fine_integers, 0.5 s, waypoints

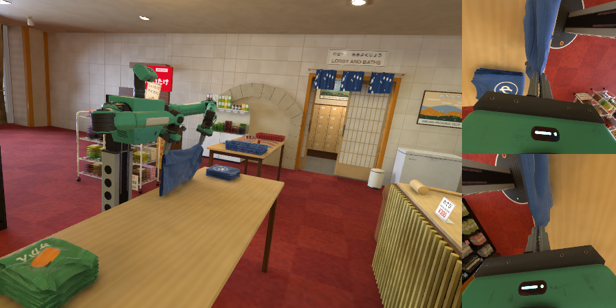R 428 -215 281, -27 1 -96, 96 -1 -27, 3. L 429 217 283, -26 1 -97, -97 1 26, 4. Base. Camera 1246 -1415 593, -33 92 -20, 93 35 10
42756,-21455,28125,-20872,-20598,2811,320,42939,21656,28270,20709,-20951,-2811,374,0,0,0

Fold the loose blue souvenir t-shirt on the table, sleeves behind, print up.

47740,-21532,23002,-20880,-20636,2757,117,47870,21604,23224,20752,-20956,-2784,94,7,8,2
